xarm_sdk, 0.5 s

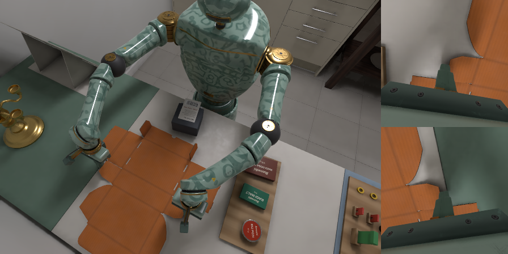R 750 -223 28, 24 -1 -97, 2 -100 1, 0. L 742 181 28, 24 1 -97, 2 -100 -1, 0. Base. Camera 792 213 803, -42 -21 -88, -47 88 1
right.set_servo_cartesian([749.5, -223.2, 28.1, 179.3, -13.7, 1.3])
right.set_gripper_position(0)
left.set_servo_cartesian([741.6, 180.8, 27.6, -179.4, -13.7, 0.7])
left.set_gripper_position(0)
base.move(0.0, 0.0, 0.0)

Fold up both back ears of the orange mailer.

right.set_servo_cartesian([748.6, -228.8, 37.2, 182.3, -13.8, 1.1])
right.set_gripper_position(14)
left.set_servo_cartesian([742.2, 110.1, 46.2, -180.0, -13.7, 0.8])
left.set_gripper_position(2)
base.move(0.0, 0.1, 0.1)
